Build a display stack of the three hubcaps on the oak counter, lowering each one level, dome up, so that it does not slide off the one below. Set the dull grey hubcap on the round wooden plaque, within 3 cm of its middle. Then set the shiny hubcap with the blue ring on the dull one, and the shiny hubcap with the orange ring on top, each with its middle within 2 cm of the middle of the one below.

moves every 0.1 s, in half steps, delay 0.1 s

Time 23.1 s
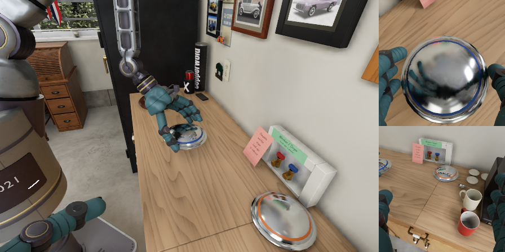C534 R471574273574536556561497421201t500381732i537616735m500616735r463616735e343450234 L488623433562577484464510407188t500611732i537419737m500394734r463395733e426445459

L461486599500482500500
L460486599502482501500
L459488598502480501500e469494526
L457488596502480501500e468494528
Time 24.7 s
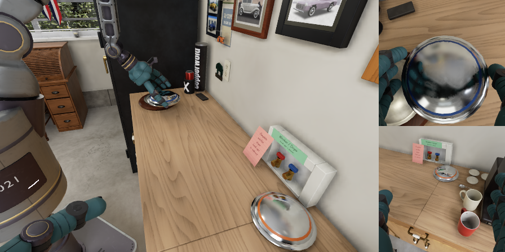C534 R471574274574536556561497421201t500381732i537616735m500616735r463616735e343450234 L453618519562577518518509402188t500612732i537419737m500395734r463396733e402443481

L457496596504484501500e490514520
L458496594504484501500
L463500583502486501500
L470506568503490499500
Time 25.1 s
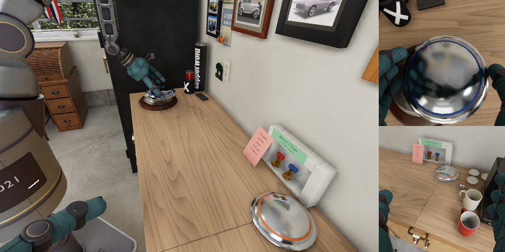C534 R471574274574536556561497421201t500381732i537616735m500616735r463616735e343450234 L445619540559577525528509405188t500612732i537419737m500395734r463396733e400447486

L476516551503494499500
L483522534502496501500
L490524518
L496520507
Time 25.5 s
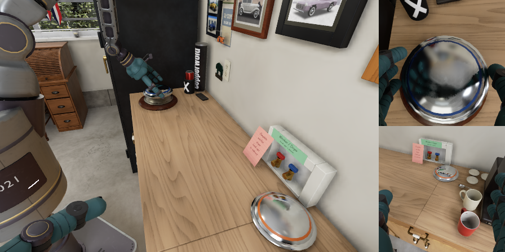C534 R471574274574536556561497421201t500381732i537616735m500616735r463616735e343450234 L440624550558577527531509405188t500612732i537419737m500395734r463396733e401453491

L496516499
L497512497
L497506497502498501500
hold
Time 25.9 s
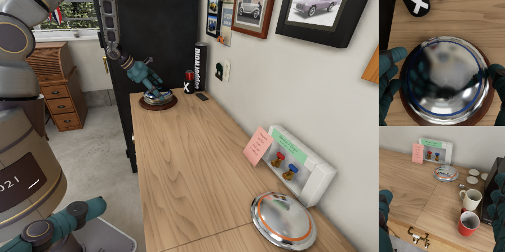C534 R471574273574536556561497421201t500381732i537616735m500616735r463616735e343450234 L440627551558577528532510406188t500612731i537419737m500395734r463396733e403456492

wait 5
Lt500477505m500523504r500523504
hold
hold
hold
hold
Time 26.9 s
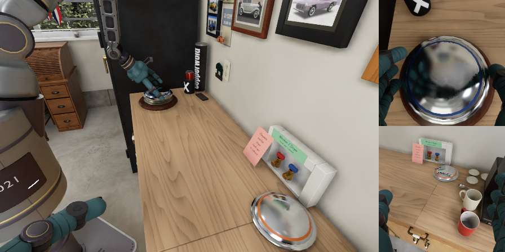C534 R471574273574536556561497421201t500381732i537616735m500616735r463616735e343450234 L440627551557577528532510406188t500612731i537419737m500395734r463396733e403456492

hold
hold
hold
hold
hold
hold
hold
hold
hold
hold
hold
hold
hold
hold
hold
hold
hold
hold
hold
hold
hold
hold
hold
hold
hold
hold
hold
hold
hold
hold
hold
hold
hold
hold
hold
hold
Lt500478505m500524504r500523504
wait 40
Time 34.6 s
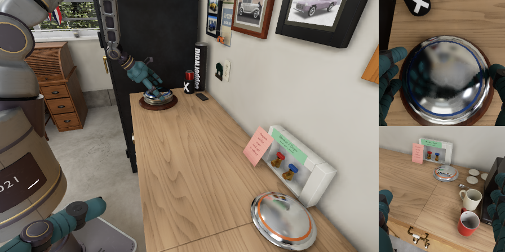C534 R471574273574536556561497421201t500381732i537616735m500616735r463616735e343450234 L440627551557577528532510406190t500614731i537419737m500395735r463396734e403456492

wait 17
Lt500489504m500512503r500511503
L497502497t500501500m500500501r500500501
Li500499500m500499500r500499500
Lt500501500i500498500m500499500r500499500
Lt500501500i500497500m500499500r500499500
L496494499t500502500i500496500m500498500r500498500
L496470499t500500501i500485499m500492500r500494500
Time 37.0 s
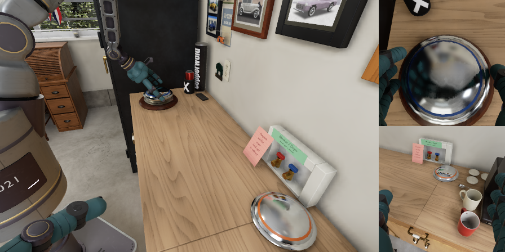C534 R472574274574536556561497421201t500381732i537616735m500616735r463616735e343450234 L440628550558577528532510406195t500616730i537417737m500393734r463394733e403456492

L499444496t500506500i500477499m500489499r500493501
L506428481t500511497i500467496m500485496r500489499
L518426462500502500500t500510496i500470493m500484492r500485495
L535448436t500512492i500475489m500483489r500483491
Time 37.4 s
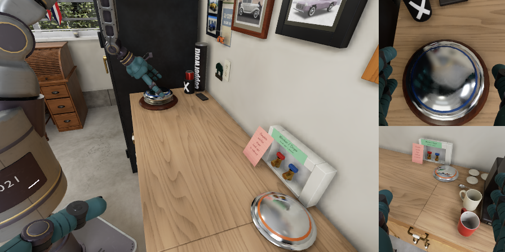C534 R471574273575536556561497421201t500381732i537616735m500616735r463616735e343450234 L441617548558577529533511406202t500624729i537387734m500379732r463383733e399444483

L550474415498504499500t500516489i500483489m500485489r500482489e497466461
L557492405t500520485i500482488m500481488r500481488e508480469
L557496407499504497500t500518486i500481488r500483489e517486472
L555496404501506498500t500513489i500486492e521490473
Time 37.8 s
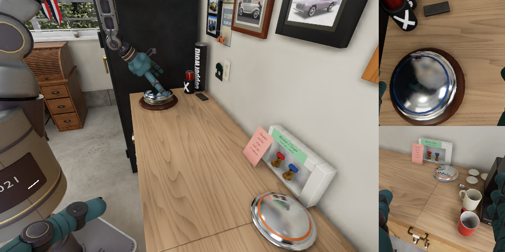C534 R472574274574536556561497421201t500381732i537616735m500616735r463616735e343450234 L452612530558576528531511406202t500640717i537362721m500357718r463360720e400438475

L553498404t500507494
L553498404498506499500
L555498404499508497500t500501499r500498499
L555498406
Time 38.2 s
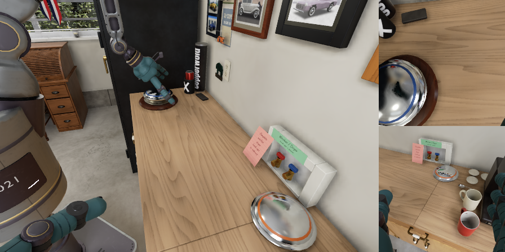C534 R471574273575536556561497421201t500381732i537616735m500616735r463616735e343450234 L465612510559576527528511405202t500650709i537352715m500352715r463354716e405436469

L550500409498506499500
L539500430
L523500453499504497500
L517498467499504497500e509506499
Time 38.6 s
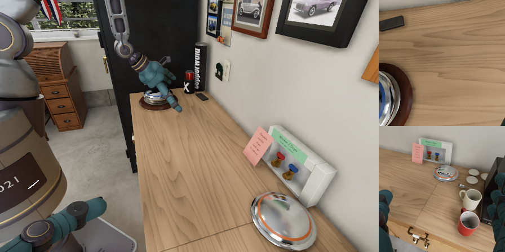C534 R472574273574536556561497421201t500381732i537616735m500616735r463616735e343450234 L475612493560576525526511404202t500650709i537352715m500352715r463352715e411436463

L516498469
L516498469498502499500e520504483
L517498466498504499500e537504463
L519498466e545504449
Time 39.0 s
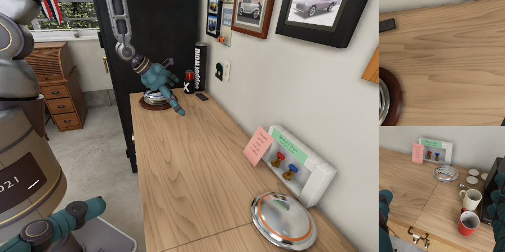C534 R471574273575536556561497421201t500381732i537616735m500616735r463616735e343450234 L479613485561576523524510403202t500650709i537352715m500352715r463352715e415436459

L517498466501502498500e547506444
L517498467e546506439
L517498467e546506435
L517498466500502500500e547508431
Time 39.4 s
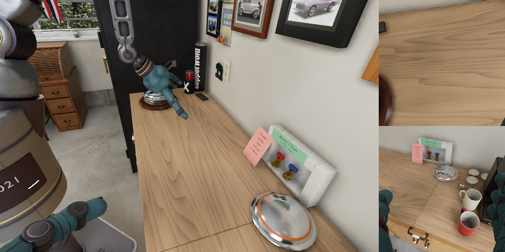C534 R472574273575536556561497421201t500381732i537616735m500616735r463616735e343450234 L484613478562576522523510403202t500650709i537352715m500352715r463352715e424437447

L520500462e547510423
L524500457503502499500e551514411
L525502453503502499500e551518399
L526500450503502499500e549520392
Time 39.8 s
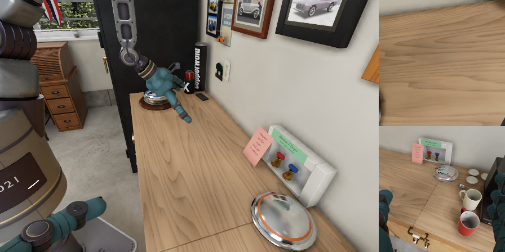C534 R471574273575536556561497421201t500381732i537616735m500616735r463616735e343450234 L488614470562576521521510403202t500650709i537352715m500352715r463352715e433439430

L530502444503502499500e547526378
L536502438503502499500e544532361
L539504430503504499500e537538348
L544504420503504499500e528546333
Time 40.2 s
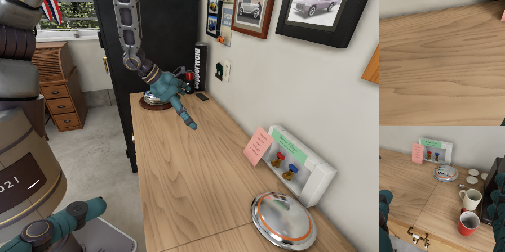C534 R472574273575536556561497421201t500381732i537616735m500616735r463616735e343450234 L497615456563576519518510402202t500650709i537352715m500352715r463352715e440444404

L549506411503504499500e516554323
L555506406503504497500e503556325
L553506404503506497500e490558339
L553506406503506497500e481556355
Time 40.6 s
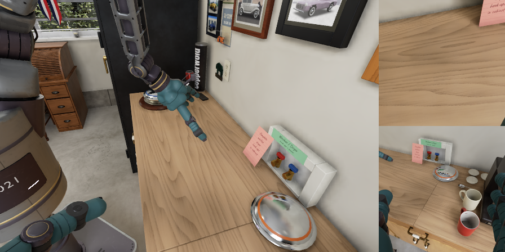C534 R472574273575536556561497421201t500381732i537616735m500616735r463616735e343450234 L509617436564575517515510402202t500650709i537352715m500352715r463352715e441453371

L552506407503506499500e475552373
L552508407501506498500e472548388
L555508406501506498500e472546403
L554508408501506498500e468554402
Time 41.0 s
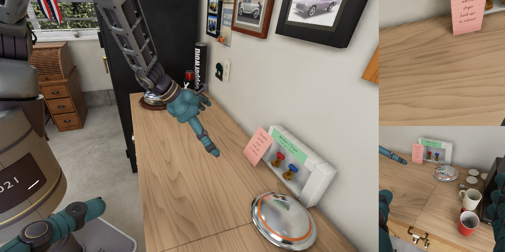C534 R471574273575536556561497421201t500381732i537616735m500616735r463616735e343450234 L521619416564575515512510401202t500650709i537352715m500352715r463352715e435462348

L554506408501506498500e463562398
L552506407501506496500e458568401
L552506407501506496500e457572409
L554506408501506498500e459572418
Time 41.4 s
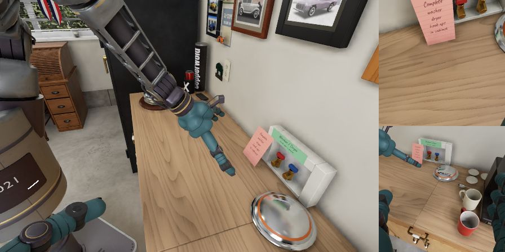C534 R471574273575536556561497421201t500381732i537616735m500616735r463616735e343450234 L532621398565574514509511401202t500650709i537352715m500352715r463352715e426474328

L554506408501506498500e463570430
L554506408499506497500e470566442
L554508410499506496500
L553508412
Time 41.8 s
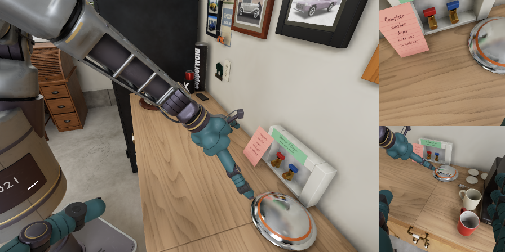C534 R471574273575536556561497421201t500381732i537616735m500616735r463616735e343449234 L546623375566574512505511401202t500650709i537352715m500352715r463352715e420485317

L554506410501504498500
L554506410499506497500
L554506410
L549506417498506499500
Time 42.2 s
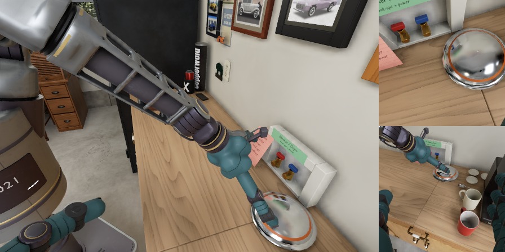C534 R471574273575536556561497421201t500381732i537616735m500616735r463616735e343449234 L556625357567573511503512401202t500650709i537352715m500352715r463352715e421486318

L545504424498506499500
L538502439
L530500453496504499500
L519496474
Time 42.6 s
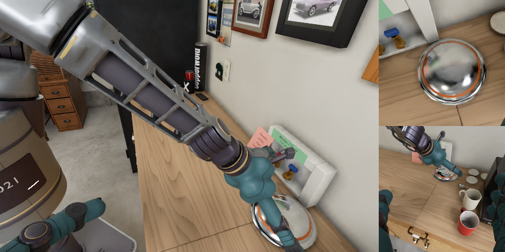C534 R471574273575536556561497421201t500381732i537616735m500616735r463616735e343449234 L566627341567573510502512401202t500650709i537352715m500352715r463352715e427486323

L506496495
hold
hold
hold
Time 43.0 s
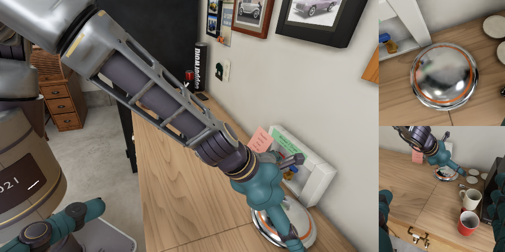C534 R471574273574536556561497421201t500381732i537616735m500616735r463616735e343449234 L568627339568573509500511401202t500650709i537352715m500352715r463352715e427486323

hold
L499498504
L500500506
L500500506
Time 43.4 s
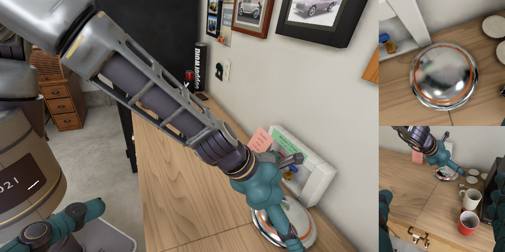C534 R471574273574536556561497421201t500381732i537616735m500616735r463616735e343450234 L568627339568573508500511401202t500650709i537352715m500352715r463352715e427487323

hold
hold
L501500504t500499501i500501500r500501500
L510516507t500494506i500507503m500507503r500507503
L519532512t500488511i500513508m500513508r500513508
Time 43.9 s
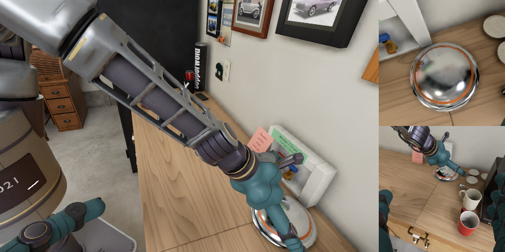C534 R471574273575536556561497421201t500381732i537616735m500616735r463616735e343449234 L569630340568573509500511401202t500647712i537356717m500356717r463357717e429488323

L521542513t500487511i500513508m500513507r500513508
L514540509t500487511i500510507m500510507r500510508
L505532506t500495504i500507505m500507505
L499522502t500495504i500505504r500505504
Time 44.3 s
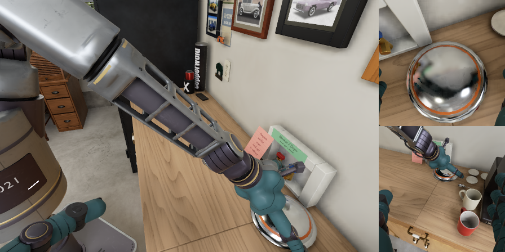C534 R471574273575536556561497421201t500381732i537616735m500616735r463616735e343449234 L572638341567573509500511401202t500635722i537368725m500367724r463368725e433497324

L498514499t500498501i500501500m500501500r500502501
L499506502t500493504i500502501m500502501r500504502
L499502504t500497502m500502502r500501501
Lt500496502m500501501r500503501
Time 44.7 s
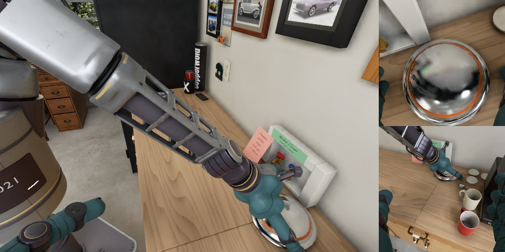C534 R471574273574536556561497421201t500381732i537616735m500616735r463616735e343449234 L572640341568573508500511401202t500631725i537370726m500370726r463371727e432500322

Lt500492504i500505503m500504502r500505503
Lt500501500i500501501m500501501r500500499
Lr500498499
Lt500504498
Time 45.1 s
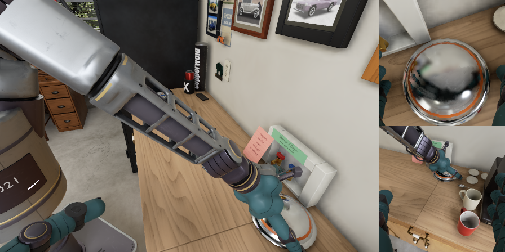C534 R471574273574536556561497421201t500381732i537616735m500616735r463616735e343449234 L572640341568573508500511401202t500629726i537373728m500372728r463373728e432500322

hold
L497496501
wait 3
L499500502t500497502i500502501m500504502r500502501
L499502502t500491506i500508505m500509506r500508505
Lt500488507i500511507m500513507r500511507
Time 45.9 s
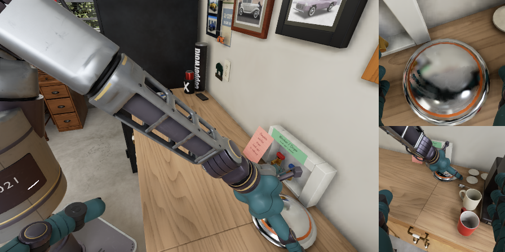C534 R471574273574536556561497421201t500381732i537616735m500616735r463616735e343449234 L572641341568573508500511401202t500630726i537373728m500373729r463373728e432501322

Lt500488505i500511505m500512505r500511506
Lt500490503i500511503m500513502r500511503
L497498503t500493501i500511501m500511500r500511501
Lt500497500i500512500m500511499r500512500
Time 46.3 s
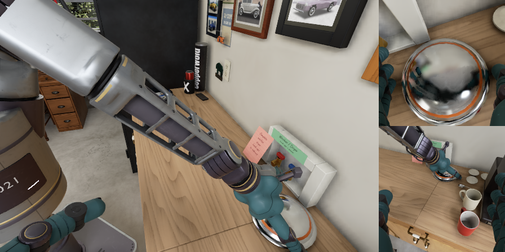C534 R471574273574536556561497421201t500381732i537616735m500616735r463616735e343449234 L572641341568573508500511401196t500616732i537390735m500392735r463389735e432501322

Lt500496500i500511500m500506500r500512500
Lt500507499i500511500m500498501r500512500
Lt500500501i500499500m500503501r500501501
Lt500488504i500501501m500510502r500501501
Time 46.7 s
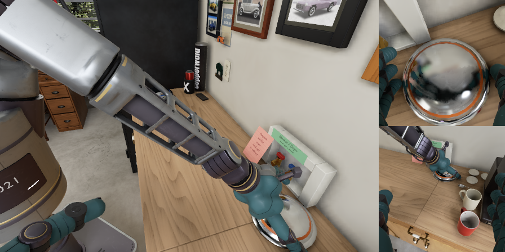C534 R471574273574536556561497421201t500381732i537616735m500616735r463616735e343450234 L572641341568573508500511401199t500620731i537402735m500393734r463398734e432501322

Lt500474507i500505502m500514502r500505502
Lt500469508i500512503m500517503r500512503
Lt500473506m500520504r500513503
L496492505t500475505i500507501m500524504r500517503
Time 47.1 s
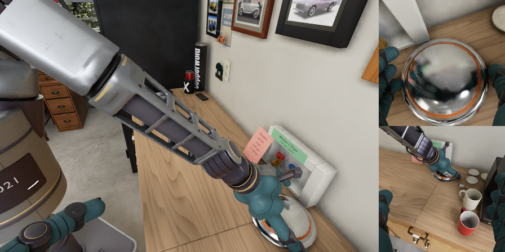C534 R471574273574536556561497421201t500381732i537616735m500616735r463616735e343450234 L572641340568573508500511401191t500611733i537408737m500392733r463395734e432500322

L492480504i500504500m500525504
L482460498t500478504m500526504r500518503
L469442490
L456430488
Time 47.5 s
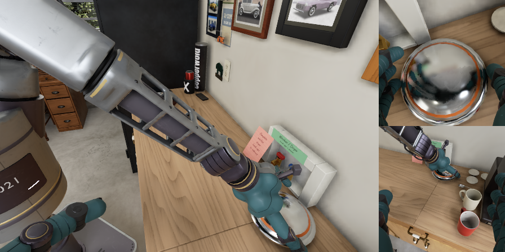C534 R472574273574536556561497421201t500381732i537616735m500616735r463616735e343450234 L570636340568573508500511401189t500609733i537413738m500392733r463395734e428494320

L456428488
L471454493
L489484501
hold
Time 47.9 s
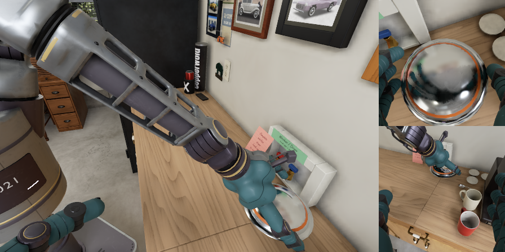C534 R471574273574536556561497421201t500381732i537616735m500616735r463616735e343450234 L562624338568573508500511401189t500609733i537413738m500392733r463395734e422485319

hold
hold
hold
L496492501
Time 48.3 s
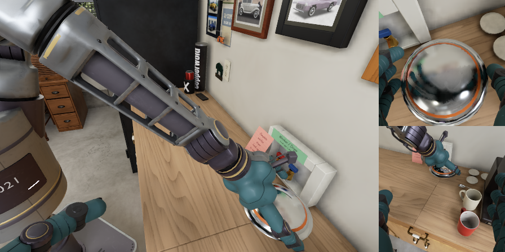C534 R471574273574536556561497421201t500381732i537616735m500616735r463616735e343449234 L563625338568573508500511401189t500609733i537413738m500392733r463395734e422485319

L497492501t500479505m500527505
L497494503
hold
hold
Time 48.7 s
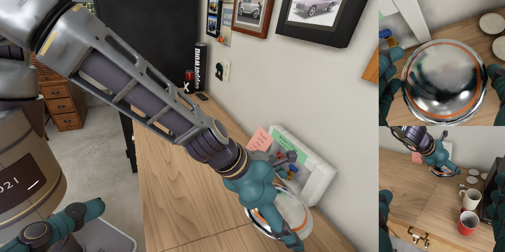C534 R471574273574536556561497421201t500381732i537616735m500616735r463616735e343449234 L562624338568573508500511401189t500609733i537413738m500392733r463395734e422485319

hold
L483492526e502500501
L468488555e490498493
L456484578e483502486
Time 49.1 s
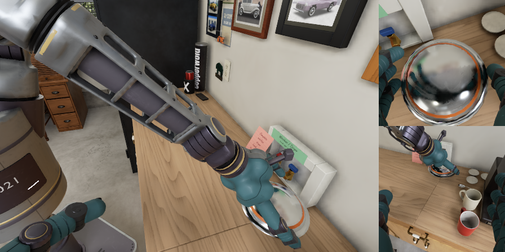C534 R471574273574536556561497421201t500381732i537616735m500616735r463616735e343449234 L559624343568573508500511401189t500609733i537413738m500392733r463395734e420484318

L450486587e483504486
L447486594e487504489
L446488598e492504493
L443488600e495506494
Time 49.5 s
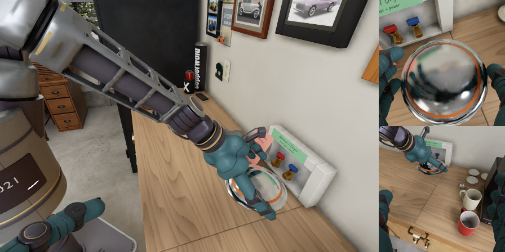C534 R471574273574536556561497421201t500381732i537616735m500616735r463616735e343450234 L548621362568573507499510401189t500609733i537413738m500392733r463395734e415485314

L443486600e501504498
L443484600e506504502
L445486600e513504506
L445486600e518504510
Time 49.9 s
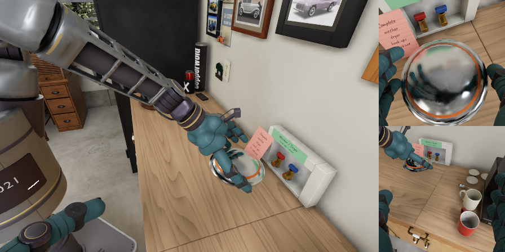C534 R471574273574536556561497421201t500381732i537616735m500616735r463616735e343450234 L535618385568573507499510401189t500609733i537413738m500392733r463395734e416486314

L445488600e526506517
L444488598502496501500t500480505m500528505e528504519
L445486600
L444486598502496501500
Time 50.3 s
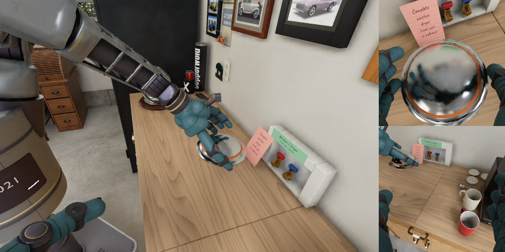C534 R471574273574536556561497421201t500381732i537616735m500616735r463616735e343450234 L525616403568573508500511401189t500609732i537413738m500392733r463395734e421487318

L445486600502494501500
L446486598499494502500
L446486598499492502500t500477504i500504499m500520502r500524503
L446484598502492501500t500476503m500509500r500527503
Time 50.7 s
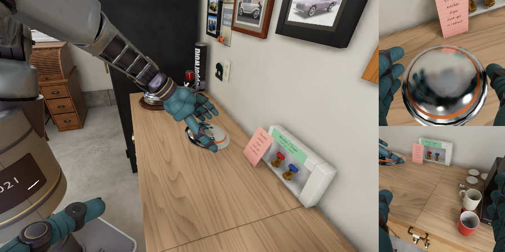C534 R471574273574536556561497421201t500381732i537616735m500616735r463616735e343450234 L513614424568573510504511401172t500608733i537414737m500407736r463394734e431488326

L446484598502492501500
L446486598500492500500
L446488598500492500500e556516562
L448488599500492500500e555518564
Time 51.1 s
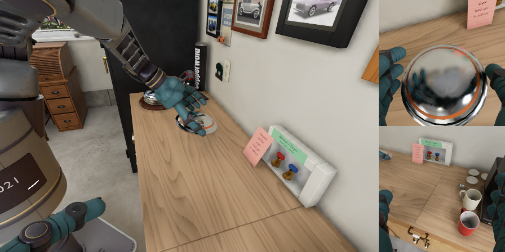C534 R471574273574536556561497421201t500381732i537616735m500616735r463616735e343450234 L500611447567573514509511401172t500606732i537417737m500406735r463393733e443490338

L446488598501492503500e552516569
L446488598501492503500
L446490598500490500500
L446490598500490500500t500478504m500511501r500529504
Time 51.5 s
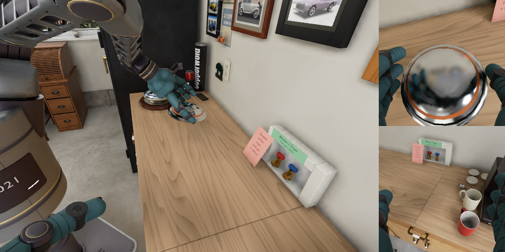C534 R471574273574536556561497421201t500381732i537616735m500616735r463616735e343450234 L489609468566573518515511402172t500606732i537417737m500406735r463393733e455492357

L445492596502492501500e542522585
L443492593502492501500e538526585
L440494592500490500500e535524595
L439494592500490500500e530520598
